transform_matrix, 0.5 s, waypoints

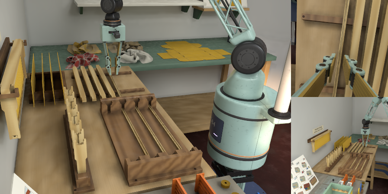R 580 -375 84, 0 2 -100, 100 7 0, 22. Base. Camera 743 1097 621, -21 -88 -42, -98 21 4
matrix: -0.065 0.998 -0.004 0.580 0.998 0.065 0.019 -0.375 0.019 -0.003 -1.000 0.084; gripper: 0.022
base: 0.000 0.000 0.000

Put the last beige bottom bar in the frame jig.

matrix: -0.066 0.998 -0.002 0.582 0.998 0.066 -0.003 -0.386 -0.003 -0.002 -1.000 0.071
